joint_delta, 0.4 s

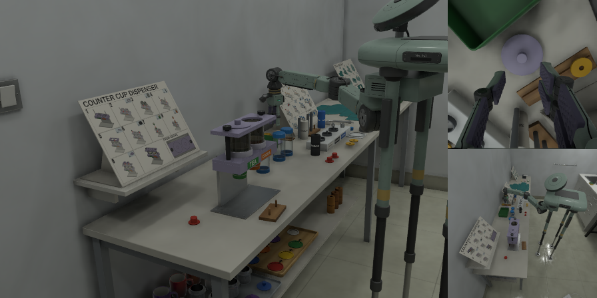R joints 39 98 -88 50 -84 97 -58, 883 -158 117, 0 1 -100, 94 -35 0, 46. Torso joints 607. Base. Camera -636 1571 682, 71 -64 -29, -68 -73 -4

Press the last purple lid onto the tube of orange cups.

R499501499501499500502500 B500502502
